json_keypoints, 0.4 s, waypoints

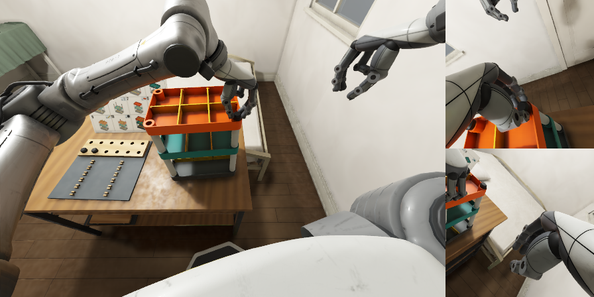R 364 -403 420, 1 1 -100, 100 -1 1, 19, tips 16 33 134, 26 68 135, 6 68 136, -10 43 71. L 450 -168 340, 0 4 -100, -5 100 4, 16, tips 16 -34 134, 26 -67 135, 5 -66 135, -11 -47 60. Base. Head -17 52. Camera 126 -25 627, 59 -18 -79, -30 -95 0
{"right": {"points": [362.7, -403.7, 540.1, 344.0, -402.6, 420.0, 383.2, -403.1, 420.3], "thumb": [15.6, 32.8, 134.2], "index": [25.5, 67.8, 135.2], "middle": [6.5, 68.5, 135.7], "ring": [-10.3, 42.9, 71.3]}, "left": {"points": [450.4, -172.2, 459.5, 449.1, -149.6, 340.3, 450.9, -185.8, 338.9], "thumb": [15.8, -33.7, 133.8], "index": [25.9, -66.5, 135.1], "middle": [5.1, -65.9, 134.6], "ring": [-10.9, -47.0, 60.3]}, "base": [0.0, 0.0, 0.000], "head": [-0.301, 0.901]}

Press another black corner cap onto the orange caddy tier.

{"right": {"points": [362.7, -403.7, 540.0, 344.1, -402.7, 419.9, 383.2, -403.2, 420.2], "thumb": [15.6, 33.5, 134.5], "ring": [-10.3, 42.9, 71.4]}, "left": {"points": [450.1, -172.0, 457.7, 448.4, -147.2, 338.6, 450.4, -187.6, 337.0], "thumb": [15.4, -31.5, 133.1], "index": [26.1, -68.5, 135.5], "middle": [4.2, -67.8, 134.8], "ring": [-10.8, -46.3, 60.4]}, "base": [0.1, 0.0, 0.000]}
